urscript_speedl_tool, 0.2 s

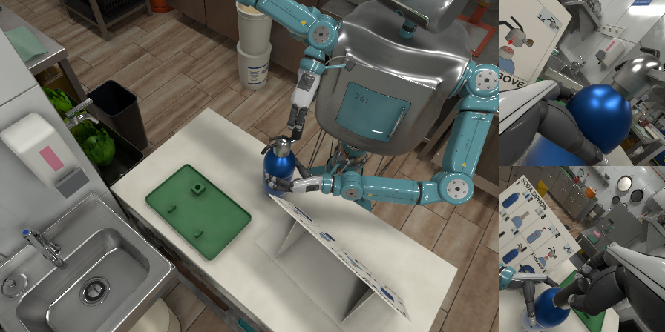R 148 701 613, -3 100 -8, -48 -8 -87, 22, tips 15 29 124, 24 66 125, 6 66 125. L 113 892 588, -68 12 72, 73 -1 69, 94, tips 15 9 124, 21 -100 125, 4 -99 127. Camera 1030, 1 83 55, 100 -2 0

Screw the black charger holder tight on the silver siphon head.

speedl(in_tool([0.002, 0.002, 0.005, -0.04, -0.16, 2.01]), a=5) # right
rq_move(235) # right
set_thumb([0.000, 0.000, 0.000]) # right
set_index([0.000, 0.000, 0.000]) # right
set_middle([0.000, 0.000, 0.000]) # right
speedl(in_tool([0.000, 0.000, 0.000, 0.00, 0.00, 0.00]), a=5) # left
rq_move(44) # left
set_thumb([0.000, 0.000, 0.000]) # left
set_index([0.000, 0.000, 0.000]) # left
set_middle([0.000, 0.000, 0.000]) # left
